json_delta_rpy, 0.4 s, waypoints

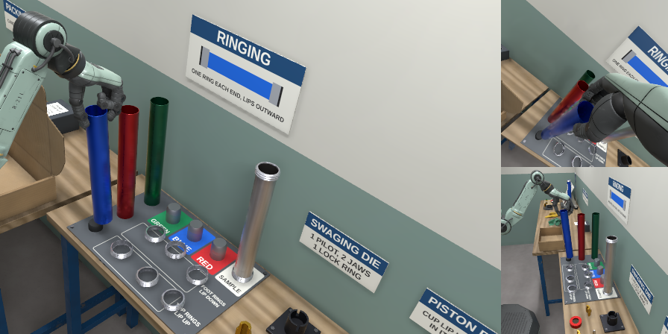R 545 160 378, 6 2 -100, 97 24 6, 42, tips 20 25 148, 31 87 150, 7 86 149, -13 49 71. Camera 150 -728 918, 61 57 -55, 76 -63 18

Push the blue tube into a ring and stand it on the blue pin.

{"arm": {"position": {"x": -20.1, "y": -77.7, "z": 1.5}, "rotation": {"roll": 2.8, "pitch": -7.8, "yaw": 8.1}, "grip": 0.24, "thumb": {"thumb_x": 2.2, "thumb_y": 32.1, "thumb_z": -9.1}, "index": {"index_x": -2.1, "index_y": -17.5, "index_z": -4.0}, "middle": {"middle_x": -0.4, "middle_y": -15.1, "middle_z": -5.0}, "ring": {"ring_x": 0.0, "ring_y": 1.2, "ring_z": -3.6}}}
